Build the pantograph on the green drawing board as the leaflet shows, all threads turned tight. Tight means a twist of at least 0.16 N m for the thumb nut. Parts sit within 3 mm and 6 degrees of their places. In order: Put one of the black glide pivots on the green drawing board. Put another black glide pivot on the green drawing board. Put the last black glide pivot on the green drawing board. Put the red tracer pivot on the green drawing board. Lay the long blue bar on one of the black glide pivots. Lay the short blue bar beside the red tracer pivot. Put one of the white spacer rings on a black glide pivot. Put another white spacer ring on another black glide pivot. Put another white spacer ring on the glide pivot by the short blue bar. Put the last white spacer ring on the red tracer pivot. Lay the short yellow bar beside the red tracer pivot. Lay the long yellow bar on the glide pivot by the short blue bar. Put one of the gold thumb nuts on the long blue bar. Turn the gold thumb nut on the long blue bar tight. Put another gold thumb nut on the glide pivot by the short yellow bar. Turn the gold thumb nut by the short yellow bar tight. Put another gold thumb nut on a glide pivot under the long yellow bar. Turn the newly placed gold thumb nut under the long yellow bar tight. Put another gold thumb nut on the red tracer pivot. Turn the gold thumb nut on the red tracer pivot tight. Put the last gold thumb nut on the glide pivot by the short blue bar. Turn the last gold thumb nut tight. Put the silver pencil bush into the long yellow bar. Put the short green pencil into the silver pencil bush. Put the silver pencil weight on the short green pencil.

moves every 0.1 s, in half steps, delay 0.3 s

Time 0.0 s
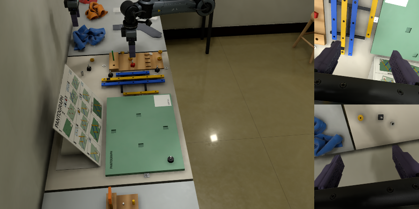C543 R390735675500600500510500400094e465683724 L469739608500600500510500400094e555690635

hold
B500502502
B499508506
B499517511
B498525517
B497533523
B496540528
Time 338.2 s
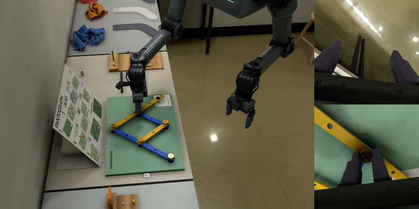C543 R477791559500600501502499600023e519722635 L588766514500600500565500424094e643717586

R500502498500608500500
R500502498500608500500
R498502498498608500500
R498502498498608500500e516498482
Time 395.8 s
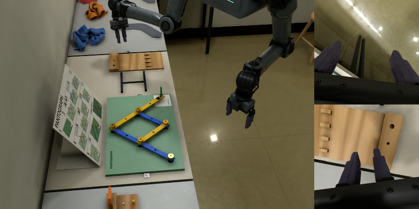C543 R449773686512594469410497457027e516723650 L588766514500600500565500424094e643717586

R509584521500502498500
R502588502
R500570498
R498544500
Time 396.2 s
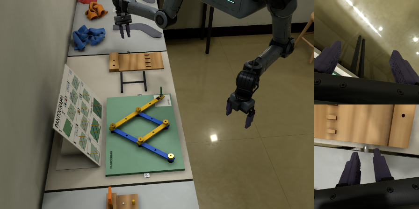C543 R453780703514593465407500463027e511721660 L588766514500600500565500424094e643717586

R500518500
R500504500
hold
hold
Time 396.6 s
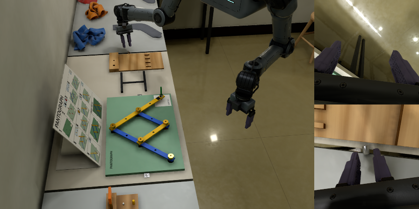C543 R453795704514593465407500463027e509720663 L588766514500600500565500424094e643717586

R505518491500502500500
R510536485500504500500
R510538485500504500500
R505528489
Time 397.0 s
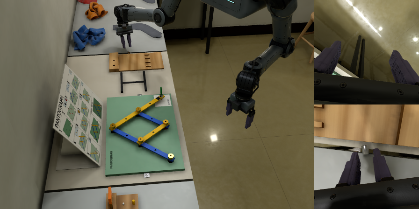C543 R453796704514593465407500463027e509720663 L588766514500600500565500424094e643717586

R502514496
hold
hold
R500500500500500500473
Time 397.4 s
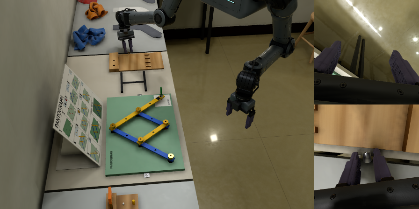C543 R455803701513593465406500465027e509721662 L588766514500600500565500424094e643717586

hold
hold
hold
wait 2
R500496500
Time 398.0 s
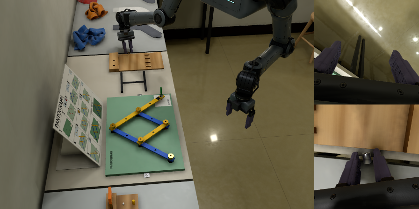C543 R455804701513593465406500465023e509721662 L588766514500600500565500424094e643717586

R500472500
R500446500
R500422500
R500406496502498500500
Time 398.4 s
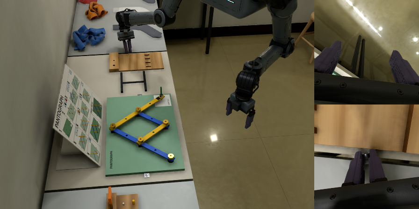C543 R455802701513593465406500465014e510721661 L588766514500600500565500424094e643717586

R496410480513488505500
R491426463523478509500
R492454449528472513500
R491476445530468516500
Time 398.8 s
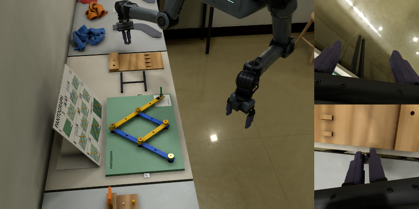C543 R455784700512594468407500463014e514722658 L588766514500600500565500424094e643717586

R491488443528468519500
R493496442527468521500
R493498442527466525500
R495498440525466525500
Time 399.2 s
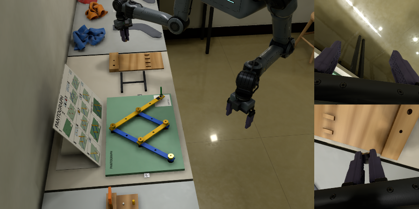C543 R453775689506600492418501443014e528725653 L588766514500600500565500424094e643717586

R499498440521466526500
R501498439519466528500
R502498437518466528500
R504496435516466528500e509444656
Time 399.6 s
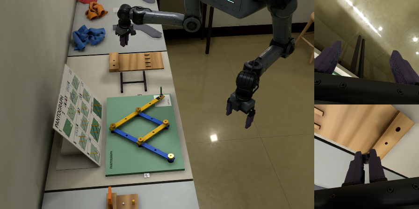C543 R452774676488598512434501424014e546725659 L588766514500600500565500424094e643717586

R508496433514466529500e462430668
R514498432510464529500e423430642
R520498429507464527500e391440602
R524498431507466527500e380456559
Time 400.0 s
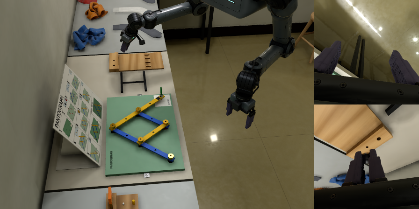C543 R453773661463591519456501410014e555716686 L588766514500600500565500424094e643717586

R525498437505466528500
R529498438505466526500
R534498435503468526500
R536496431501468524500e507520477
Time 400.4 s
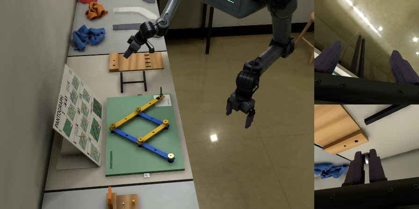C543 R457773646440579510482499402014e533703710 L588766514500600500565500424094e643717586

R538494431499468524500e508514483
R540496433497468523500
R544496434496468521500
R546496434496468519500
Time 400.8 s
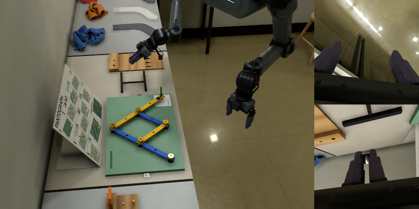C543 R465772631425566494508500400014e529706707 L588766514500600500565500424094e643717586

R550496433494468519500
R553496435492468517500
R555498439492468515500
R559496436492468515500e497508490
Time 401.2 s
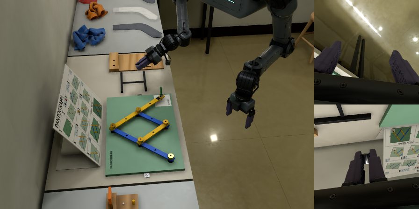C543 R475771616419553473532500405014e532708704 L588766514500600500565500424094e643717586

R561498438492470513500e497510488
R563500438491470511500e498510486
R565506442491470511500
R562510446491472509500
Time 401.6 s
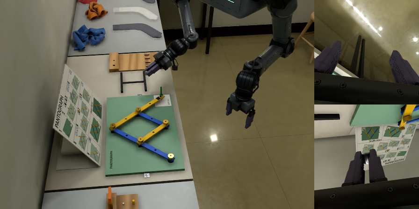C543 R488770602423541451553500416014e533709702 L588766514500600500565500424094e643717586

R549518458493478507500
R533522472497486504500
R514514486498492502500
R506506497
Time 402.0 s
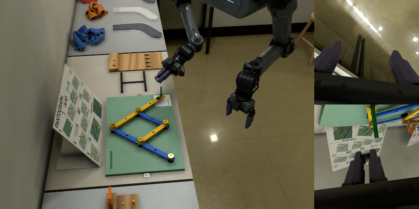C543 R502772589432532433570500429014e534712698 L588766514500600500565500424094e643717586

R500502502
hold
hold
R498508500
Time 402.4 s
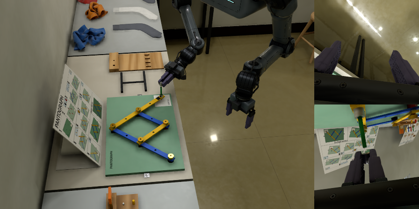C543 R505775587435529429574500433014e534714696 L588766514500600500565500424094e643717586

R498518500
R500518498
R500512498
R500506500
hold
